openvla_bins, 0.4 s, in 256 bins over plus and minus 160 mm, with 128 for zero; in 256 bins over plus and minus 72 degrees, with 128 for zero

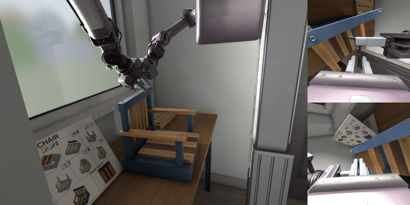R -70 -71 815, -39 86 -32, 54 50 68, 4. L -34 -68 771, 54 49 69, 44 -86 27, 20. Base. Camera 546, -7 -96 -29

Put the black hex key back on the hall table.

128 128 128 128 128 128 47 128 128 128 128 128 128 1 128 128 128
